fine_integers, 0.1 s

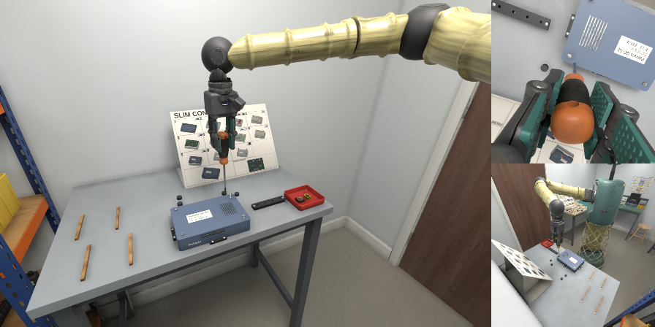R 776 -332 233, 1 -2 -100, 38 92 -1, 30. Base. Camera 329 110 472, 57 -70 -44, -77 -63 1
77621,-33215,23285,6078,30659,-274,3006,0,0,0

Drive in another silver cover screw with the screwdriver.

77367,-33710,23134,-837,31213,-201,2160,2,0,-2
